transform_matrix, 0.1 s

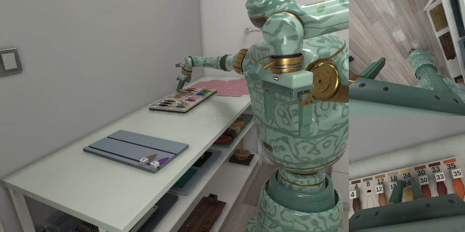R 269 -877 62, 34 -35 -87, -71 -70 0, 22. L 336 333 250, -4 0 -100, 1 -100 0, 110. Base. Camera 704 827 490, -21 -92 -33, -96 25 -10
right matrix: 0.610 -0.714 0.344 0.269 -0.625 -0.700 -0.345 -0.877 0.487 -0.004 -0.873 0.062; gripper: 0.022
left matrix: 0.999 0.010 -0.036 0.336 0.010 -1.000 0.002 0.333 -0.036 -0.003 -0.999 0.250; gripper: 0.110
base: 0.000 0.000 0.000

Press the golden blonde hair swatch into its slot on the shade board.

right matrix: 0.610 -0.714 0.344 0.269 -0.625 -0.700 -0.346 -0.877 0.488 -0.004 -0.873 0.055; gripper: 0.000
left matrix: 0.999 0.010 -0.036 0.337 0.010 -1.000 0.002 0.333 -0.036 -0.002 -0.999 0.250
